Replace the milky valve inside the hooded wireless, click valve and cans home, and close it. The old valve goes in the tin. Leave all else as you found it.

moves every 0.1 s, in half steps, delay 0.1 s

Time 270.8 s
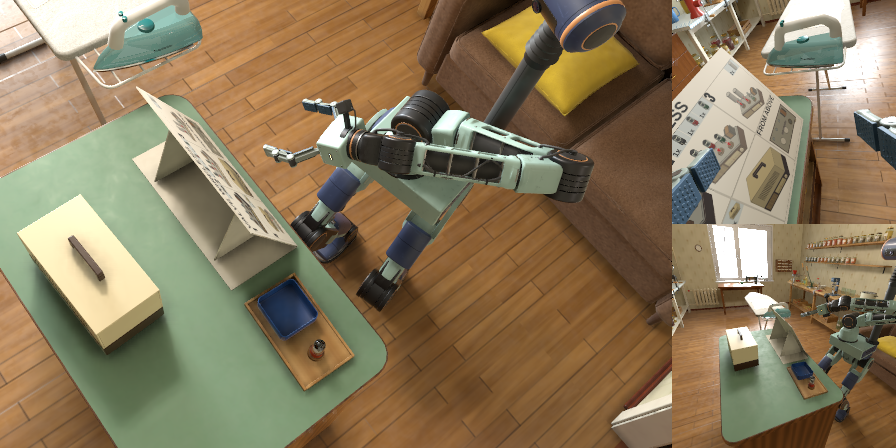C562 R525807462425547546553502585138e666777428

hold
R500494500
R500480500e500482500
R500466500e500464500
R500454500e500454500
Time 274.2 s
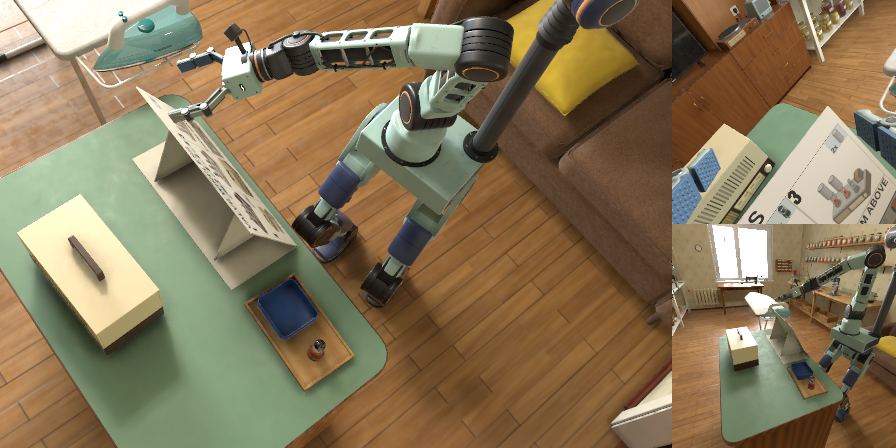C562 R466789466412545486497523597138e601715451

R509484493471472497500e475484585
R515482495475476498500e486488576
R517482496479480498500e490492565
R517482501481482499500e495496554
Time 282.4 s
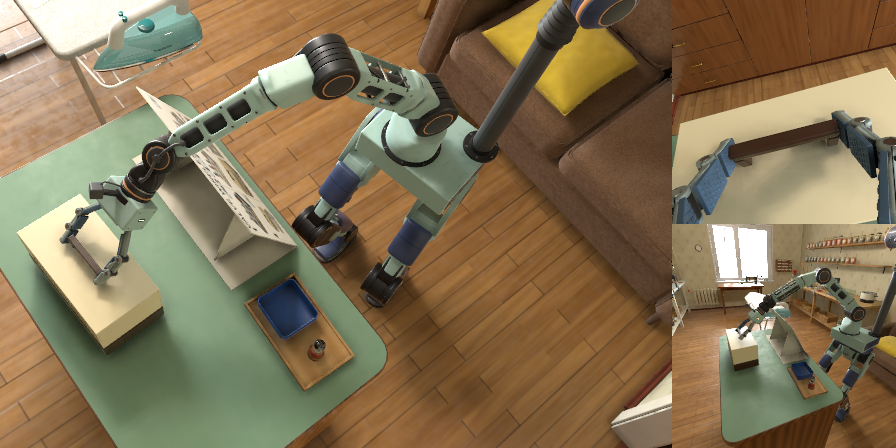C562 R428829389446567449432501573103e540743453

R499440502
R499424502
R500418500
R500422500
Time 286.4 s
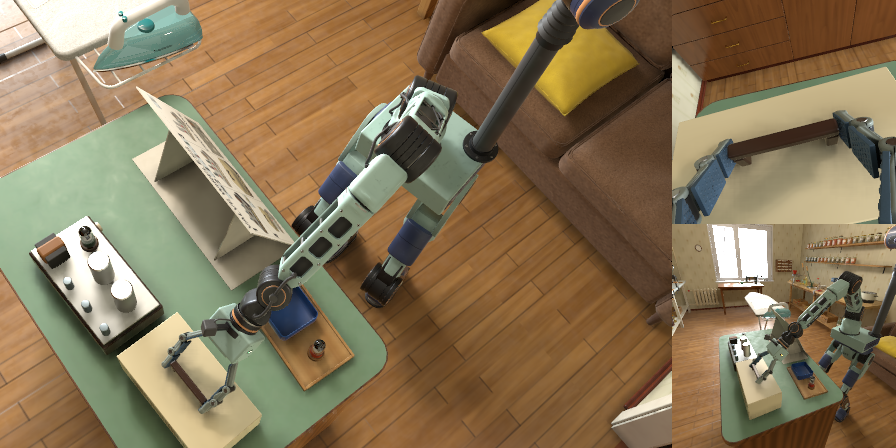C562 R484844330446567450432500573110e575746414

R497500501e501500498
Re501500498
hold
R501496503
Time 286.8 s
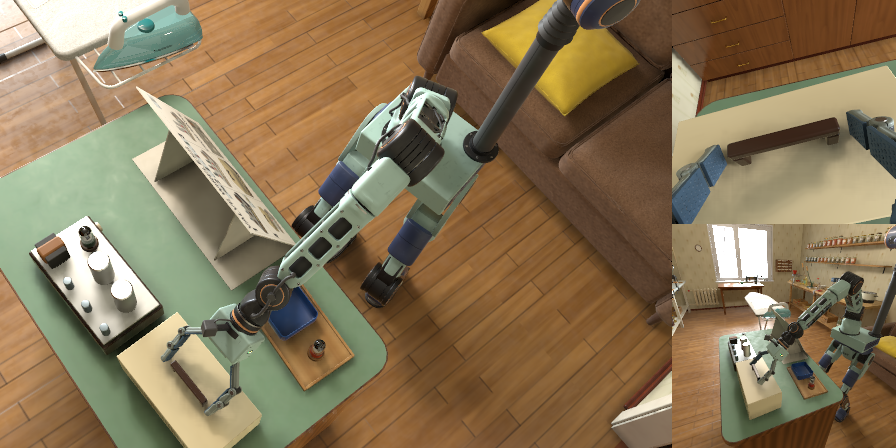C562 R484845330446567449432500573128e577746413

R506482507
R511464511
R516448518
R518438525501502498500
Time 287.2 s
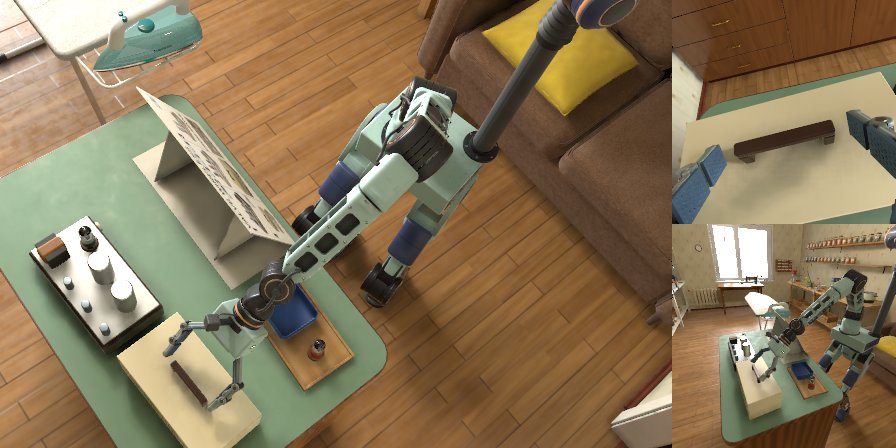C562 R486839332446567449432501573128e580744414

R506442544501504498500
R487452562503504499460
R468464578503506497460
R457472582503506497460
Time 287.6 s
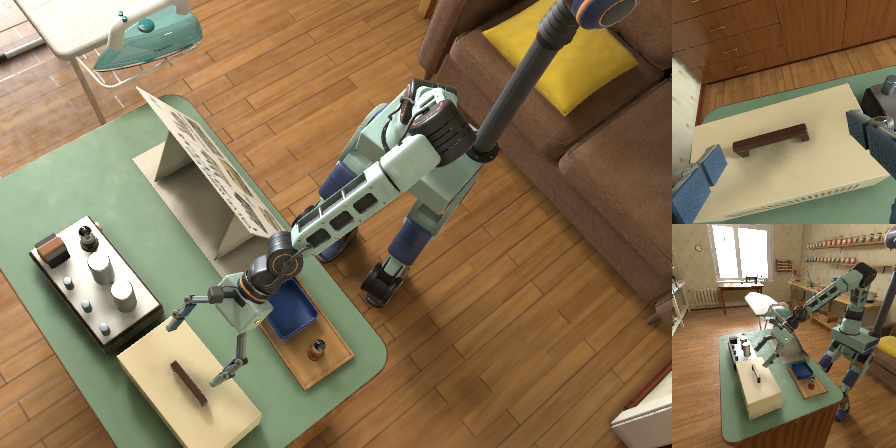C562 R486828341445567451433500575127e588737418

R447480586503506497460
R440486588504506495460
R438492582502506494464
R437496580502506496500
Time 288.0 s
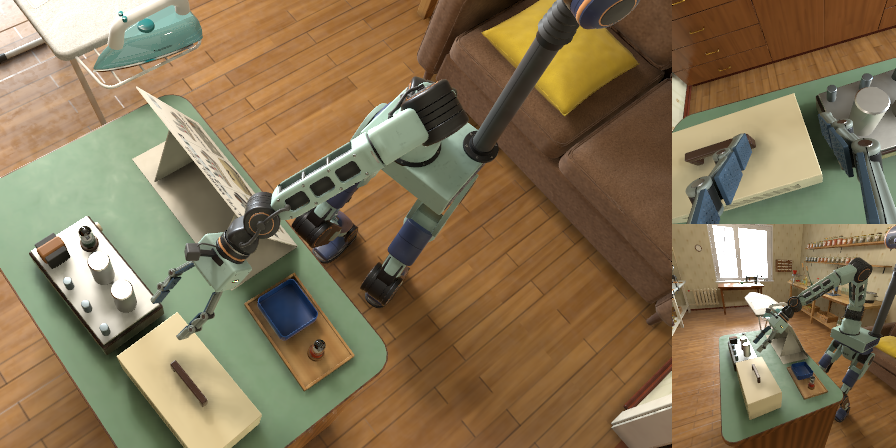C562 R474823362445570455437501578071e584732425

R432498580503506497500
R432500580503506497500
R431506577503506497500
R430506575503506499500
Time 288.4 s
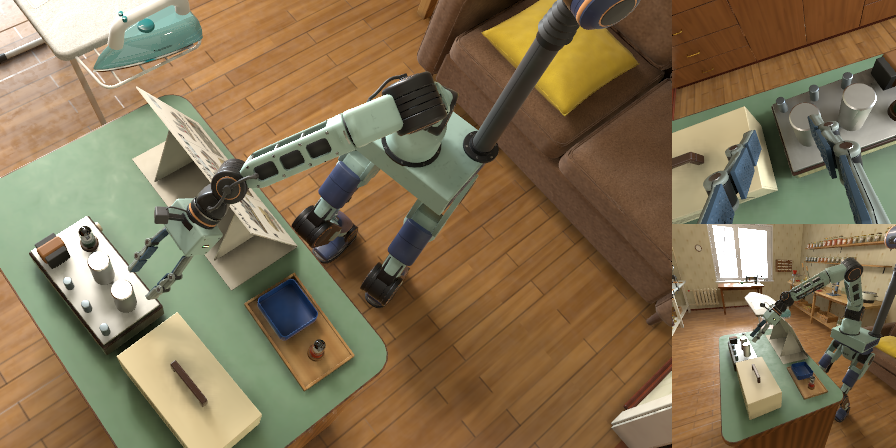C562 R459823379445573459441501581057e575732429

R432510569503506499500
R440510562501504498500
R453510545501504498500
R468508530
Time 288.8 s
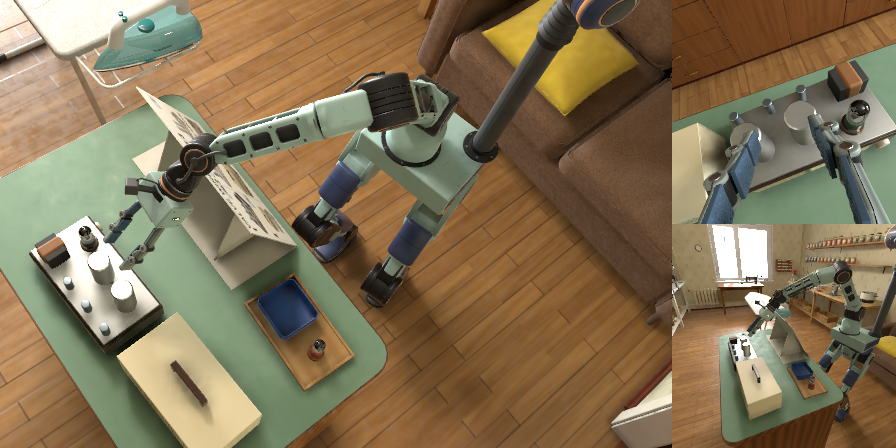C562 R445825394445574462444501583057e564736431

R486506512
hold
hold
hold
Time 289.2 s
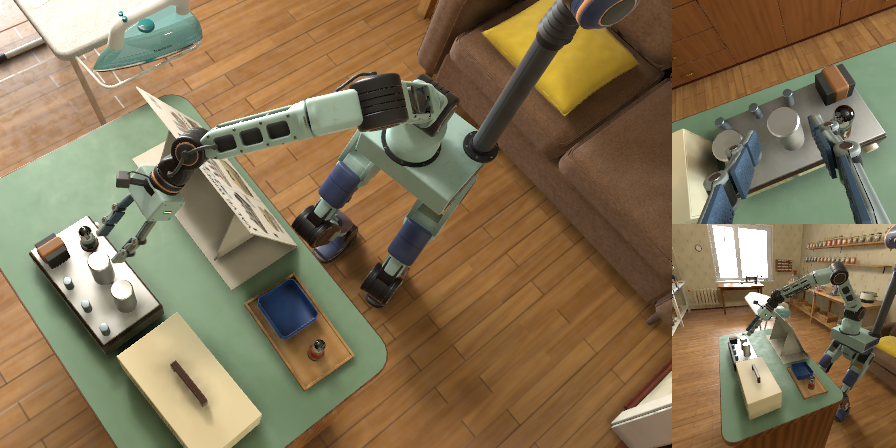C562 R442826396445574462444501583057e561738432

hold
R493512495501500498500
R486526488
R479544483
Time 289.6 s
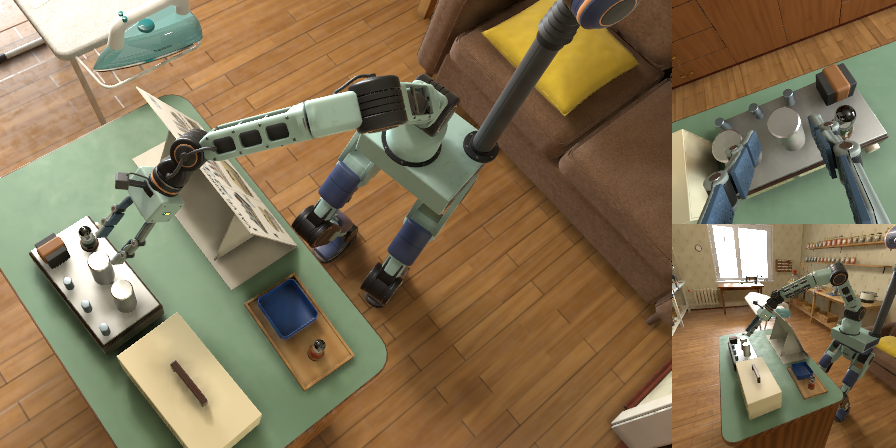C562 R441827396445575463444501583057e560738431

R477550482
R476552484
R478546484
R482534490
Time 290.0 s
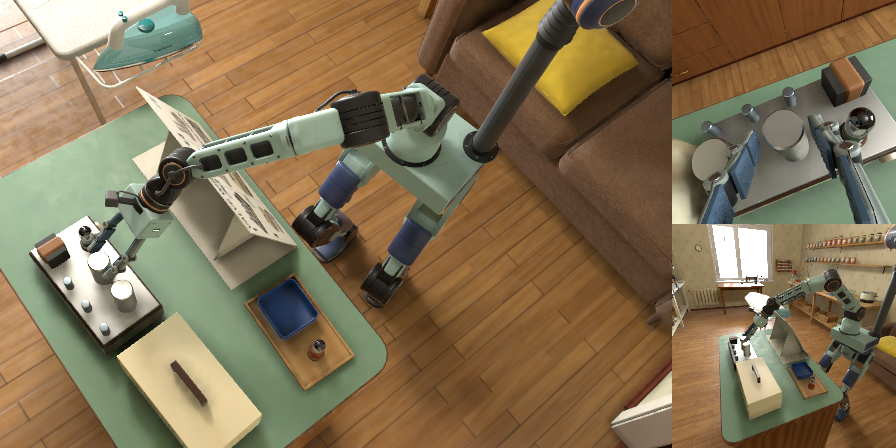C562 R436838392446575463444501583057e554746428

R490522492
R495510496
hold
hold
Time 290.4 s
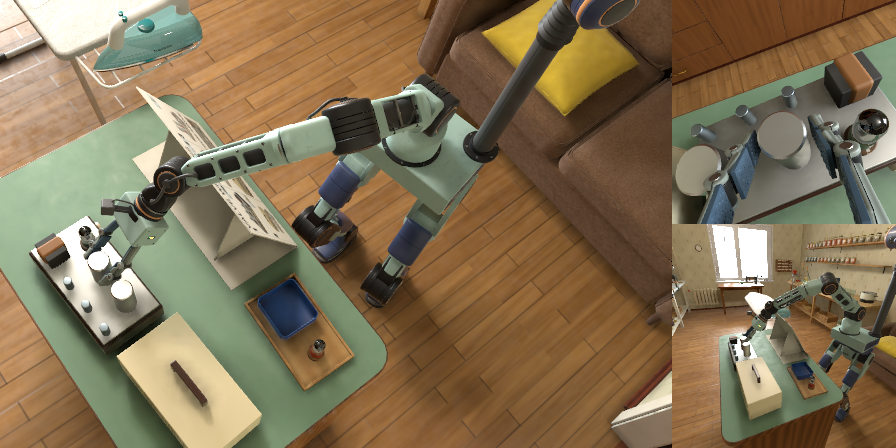C562 R434843390445575463444501583057e551750427

R500498500500500500474
R500500500
hold
hold
hold
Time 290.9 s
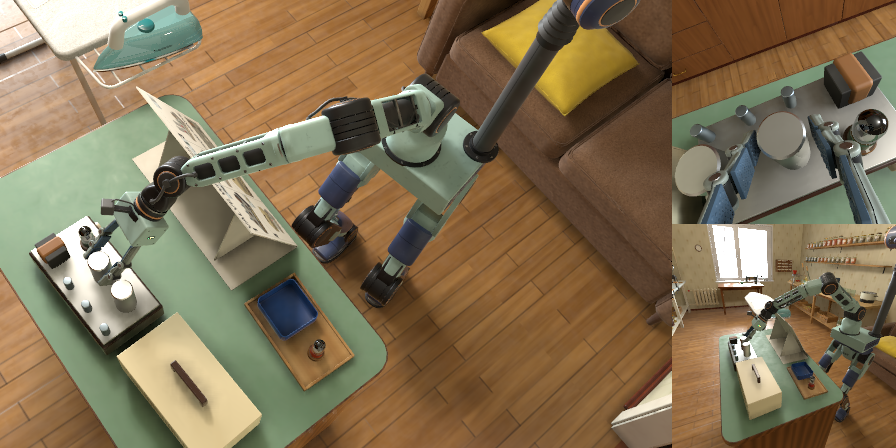C562 R434842390445575463444501583057e551750427

hold
hold
hold
hold
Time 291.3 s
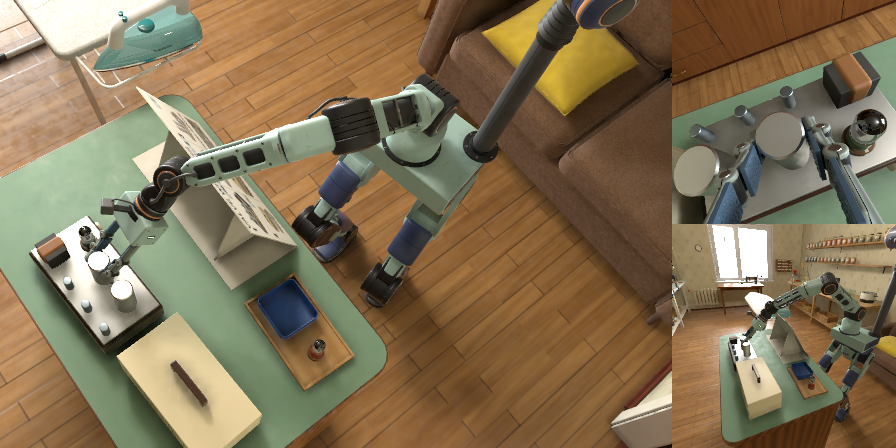C562 R434842391445575463444501583043e551750427

hold
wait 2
R501488498
R501474498
R502450501
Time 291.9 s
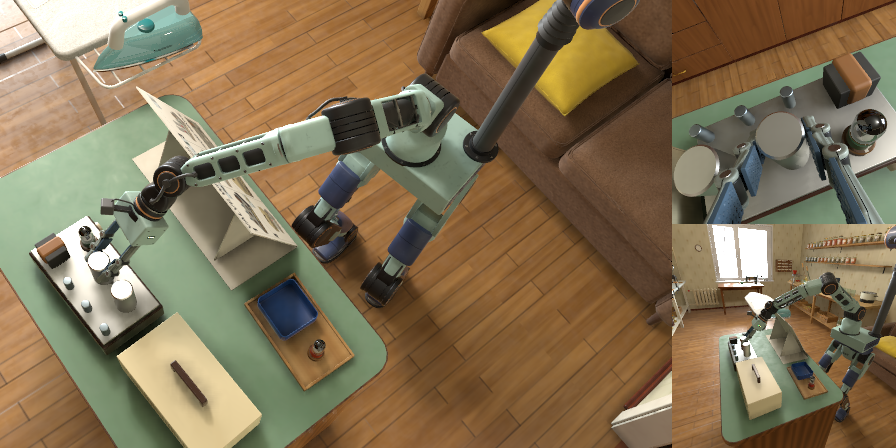C562 R434842390445575463444501583042e551750427

R500440500
R497428501
R501424498
R514436493
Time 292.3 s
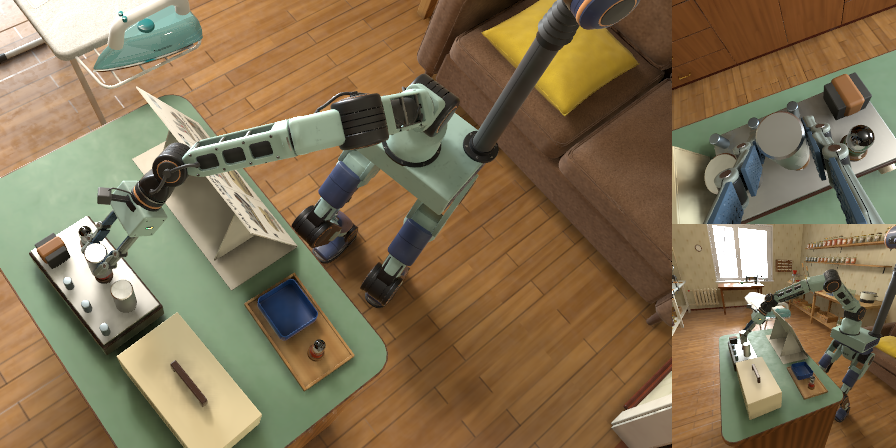C562 R434829390445575463444501583042e555746427

R530450480
R552456468
R573456455
R586460449
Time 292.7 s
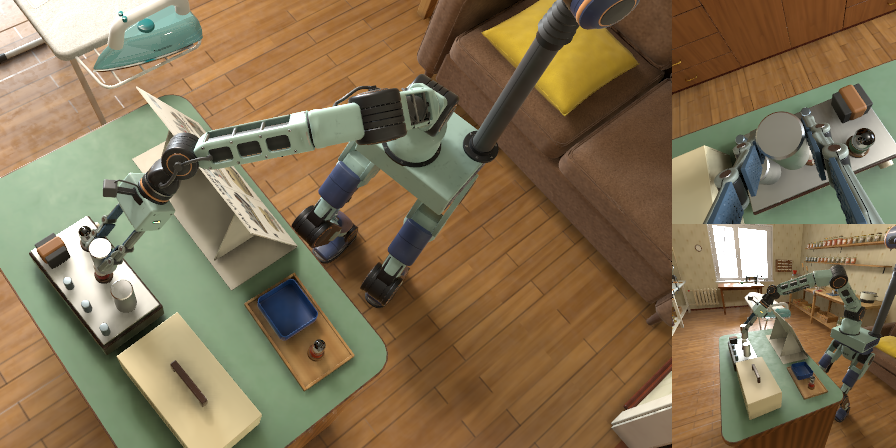C562 R441817386445575462444501583042e563740427

R591470449
R592482450
R597492449
R597508454
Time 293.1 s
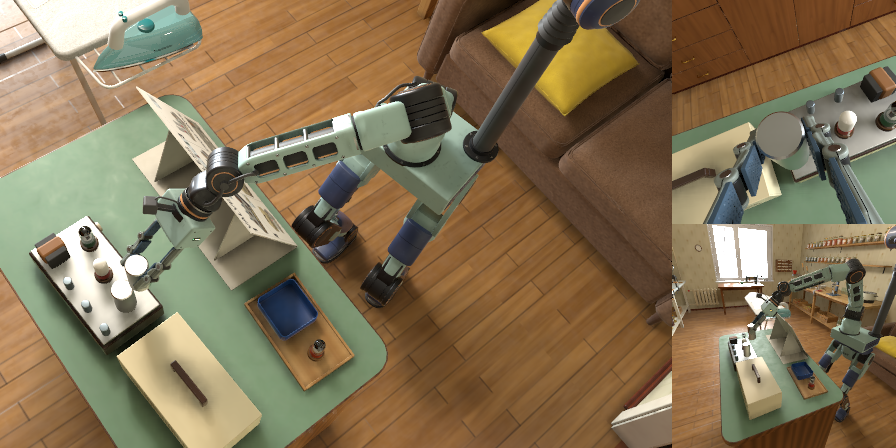C562 R460810375445575462444501583042e580733425

R597524460
R592542467
R585558473
R575576481
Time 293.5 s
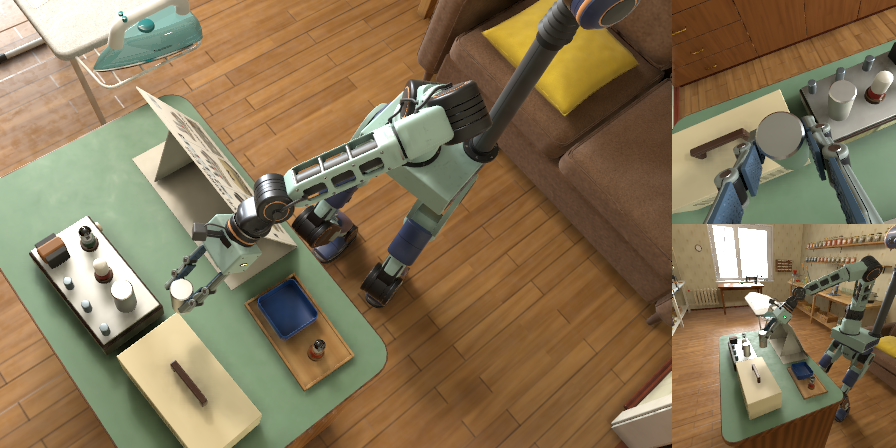C562 R482814366445574462444501583042e596730425

R563584489
R544574499501498498500
R526556504
R518550503
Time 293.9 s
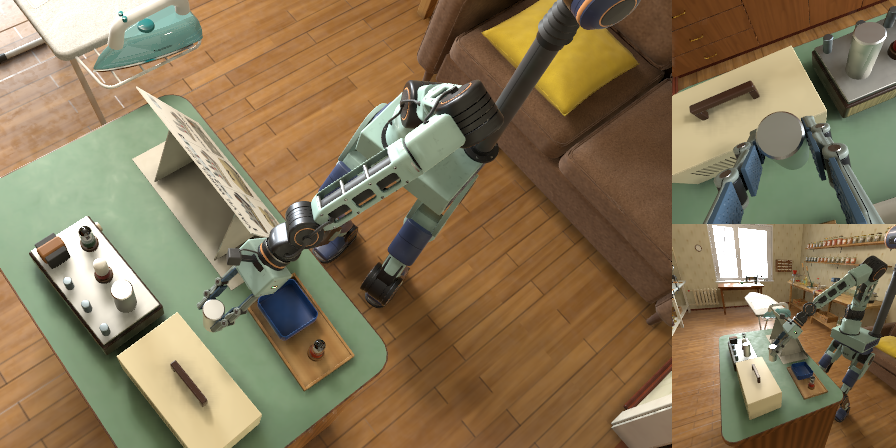C562 R495831363445575463444500583042e598729425

R517550505
R514550508502498501500
R511546509
R511544505
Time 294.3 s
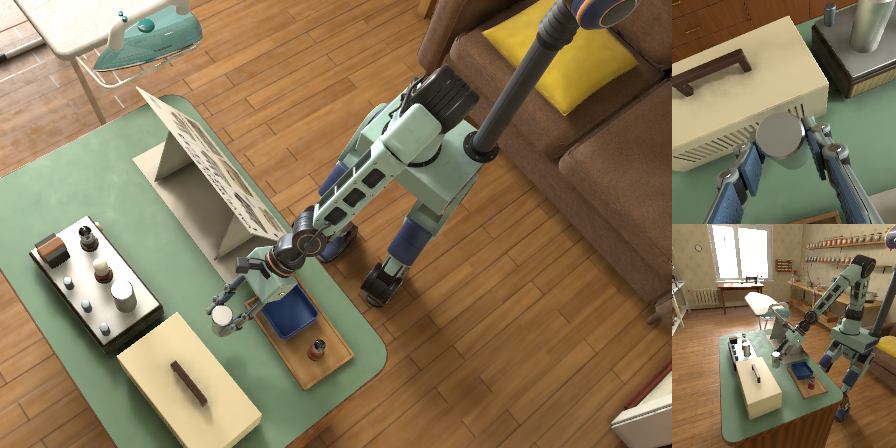C562 R499843365445575463444500583042e584727431

R512546503
R507548503
R506548502
R504538502
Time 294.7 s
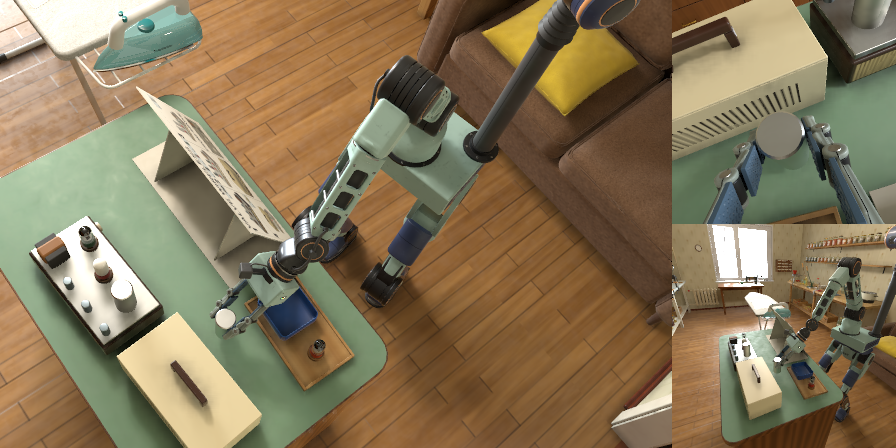C562 R500853366445575463444500583042e572730434

R502526501
R500514500
R500504500498500499500
hold
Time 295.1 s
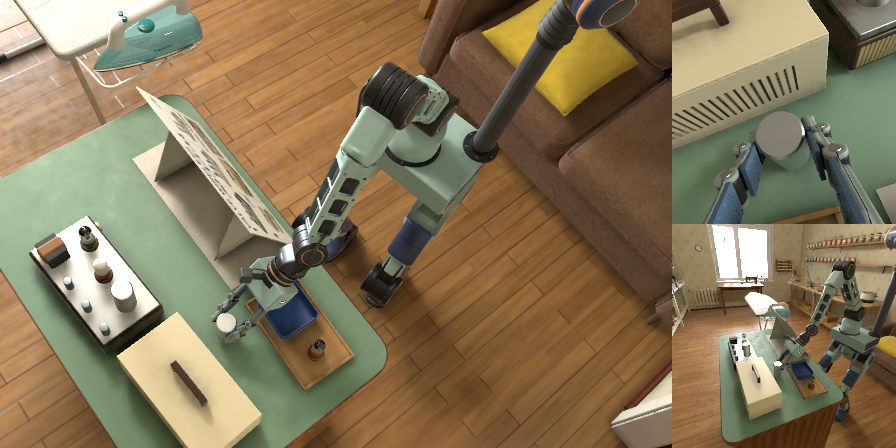C562 R501859366445575463444500583042e567733433

hold
R500500500500500500515
hold
hold
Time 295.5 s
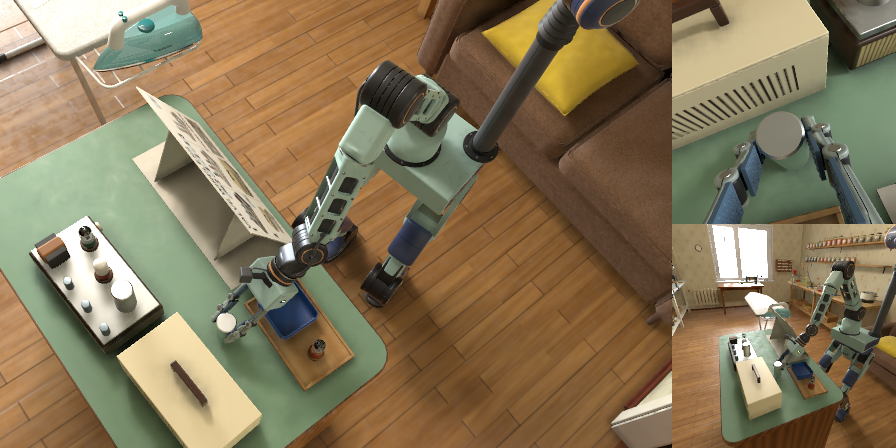C562 R501859366446575462443501582044e566733433

hold
hold
R503486503
R510468506
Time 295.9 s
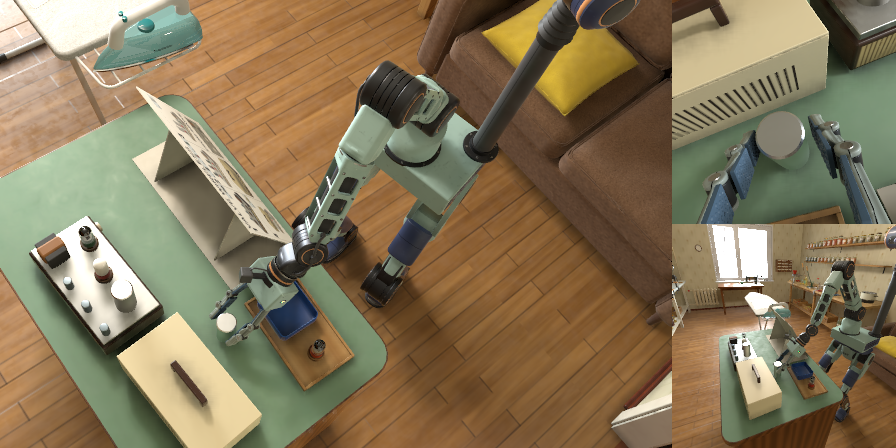C562 R501859366446575462443501582057e566733433

R515450511
R516444513
R507442503502500501500
R496446490
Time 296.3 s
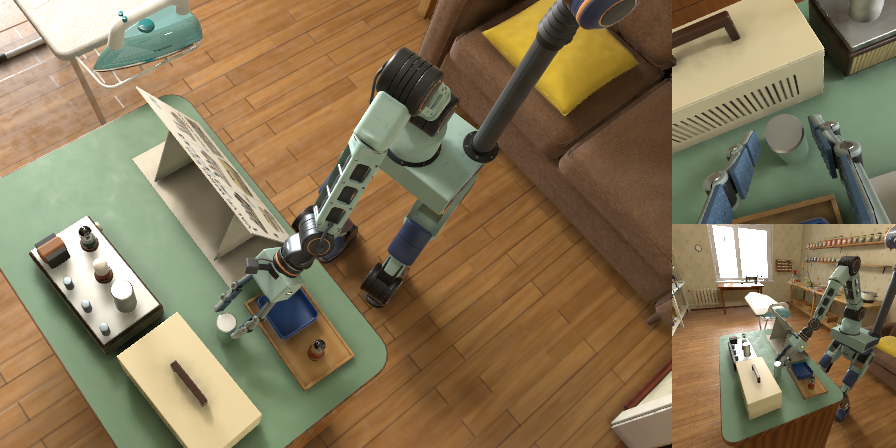C562 R503849368446575462443501582057e574727438

R486454481
R480460481e527498492
R481466483e480494522
R479468489500502500500e459492537
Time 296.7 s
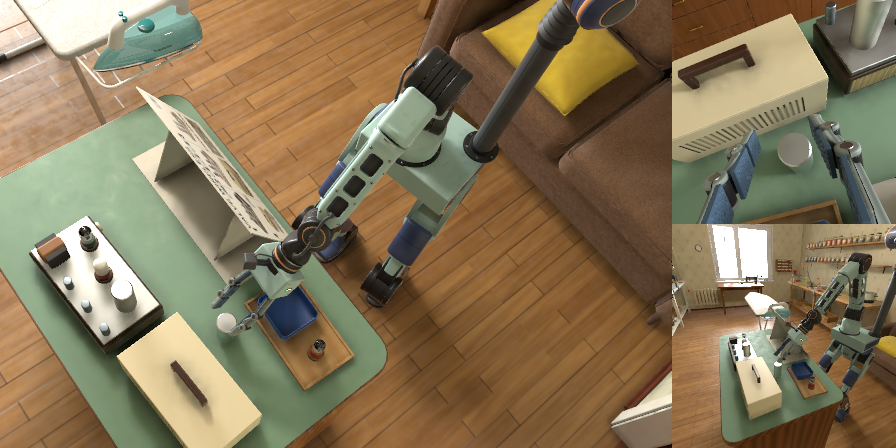C562 R501839365445575462443500582057e584724436

R476464490500502500487
R460456492
R436442497
R417444511
